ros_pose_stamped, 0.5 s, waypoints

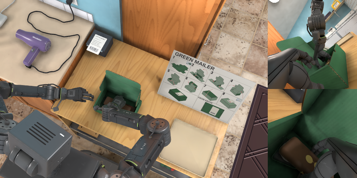R 458 -9 811, -1 0 -100, 100 -1 -1, 53, tips 14 6 104, 19 72 105, 6 71 105, -8 36 47, -18 35 43. L 408 132 871, 26 -59 -76, -32 69 -65, 46, tips 12 -10 105, 20 -68 105, 6 -69 106, -8 -34 55, -18 -33 50. Base. Camera 86 -252 2230, 33 13 -94, 41 -91 2
right_pose: {position: {x: 0.4583, y: -0.0092, z: 0.8114}, orientation: {x: -0.709, y: -0.705, z: 0.002, w: 0.002}}
right_gripper: {position: 0.0532}
right_thumb: {thumb_x: 0.0138, thumb_y: 0.0056, thumb_z: 0.1045}
right_index: {index_x: 0.0194, index_y: 0.0716, index_z: 0.1052}
right_middle: {middle_x: 0.0059, middle_y: 0.0713, middle_z: 0.1052}
right_ring: {ring_x: -0.0082, ring_y: 0.0360, ring_z: 0.0467}
right_little: {little_x: -0.0185, little_y: 0.0353, little_z: 0.0430}
left_pose: {position: {x: 0.4080, y: 0.1315, z: 0.8705}, orientation: {x: -0.199, y: 0.918, z: -0.336, w: 0.071}}
left_gripper: {position: 0.0464}
left_thumb: {thumb_x: 0.0123, thumb_y: -0.0096, thumb_z: 0.1049}
left_index: {index_x: 0.0203, index_y: -0.0683, index_z: 0.1050}
left_middle: {middle_x: 0.0056, middle_y: -0.0690, middle_z: 0.1056}
left_ring: {ring_x: -0.0079, ring_y: -0.0336, ring_z: 0.0554}
left_little: {little_x: -0.0176, little_y: -0.0332, little_z: 0.0501}
base: {forward: 0.0000, left: 0.0000, turn_left: 0.000}

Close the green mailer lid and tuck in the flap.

right_gripper: {position: 0.0676}
right_thumb: {thumb_x: 0.0126, thumb_y: -0.0005, thumb_z: 0.1041}
right_index: {index_x: 0.0194, index_y: 0.0795, index_z: 0.1053}
right_middle: {middle_x: 0.0058, middle_y: 0.0791, middle_z: 0.1053}
right_ring: {ring_x: -0.0081, ring_y: 0.0338, ring_z: 0.0544}
right_little: {little_x: -0.0176, little_y: 0.0336, little_z: 0.0488}
left_pose: {position: {x: 0.4078, y: 0.1314, z: 0.8702}, orientation: {x: -0.200, y: 0.918, z: -0.335, w: 0.071}}
left_gripper: {position: 0.0463}
left_thumb: {thumb_x: 0.0124, thumb_y: -0.0095, thumb_z: 0.1039}
left_index: {index_x: 0.0203, index_y: -0.0682, index_z: 0.1055}
left_middle: {middle_x: 0.0057, middle_y: -0.0698, middle_z: 0.1052}
left_ring: {ring_x: -0.0080, ring_y: -0.0335, ring_z: 0.0545}
left_little: {little_x: -0.0174, little_y: -0.0332, little_z: 0.0501}
base: {forward: 0.0003, left: -0.0004, turn_left: 0.000}
